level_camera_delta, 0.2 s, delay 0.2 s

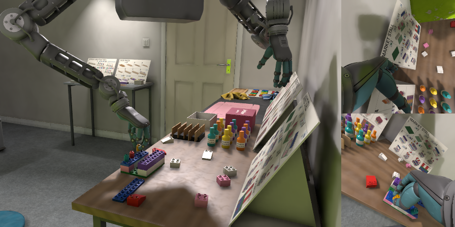R -105 327 929, 1 100 0, 91 -1 -42, 6, tips 15 34 124, 24 54 126, 6 58 126, -10 43 56. L 348 82 999, -16 89 43, -30 -46 83, 96, tips 15 12 123, 21 -106 124, 4 -106 125, -13 -107 122. Base. Camera 390, 0 22 97, 100 -2 0

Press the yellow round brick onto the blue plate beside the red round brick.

R501505501498500500494t502514496i498493497m500492497r500500500 B500500500
